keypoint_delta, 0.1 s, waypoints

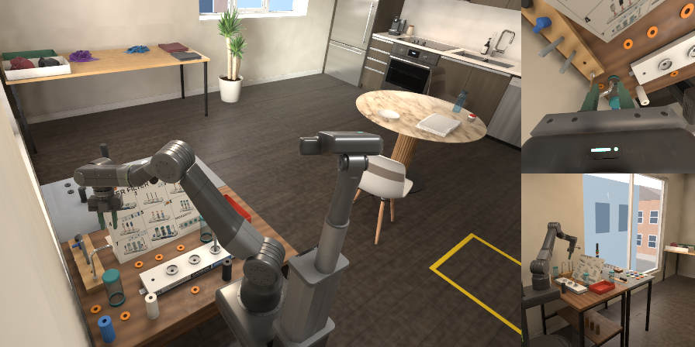R -500 909 929, 5 96 -26, 98 -1 17, 33. Base. Camera 1141, 4 56 83, 100 -8 0

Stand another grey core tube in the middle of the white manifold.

R413514482497501498505502505 B500500500
